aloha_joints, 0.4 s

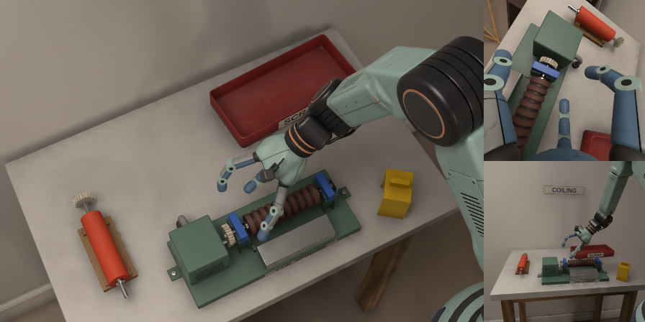R joints 37 29 118 77 50 -53, 456 -145 938, 52 47 -72, 67 -74 0, 96, tips 0 -85 145, 35 21 146, -36 21 147. Torso joints 279. Base. Camera 284 392 2109, 14 -45 -88, -96 -29 -1
[0.647, 0.510, 2.057, 1.338, 0.865, -0.928, 0.67, 0.000, -0.085, 0.145, 0.035, 0.021, 0.146, -0.036, 0.021, 0.147, 0.279, 0.000, 0.000, 0.000]

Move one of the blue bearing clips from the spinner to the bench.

[0.596, 0.640, 2.011, 1.440, 0.841, -1.042, 0.68, 0.000, -0.086, 0.145, 0.035, 0.021, 0.146, -0.036, 0.020, 0.147, 0.279, 0.000, 0.000, 0.000]
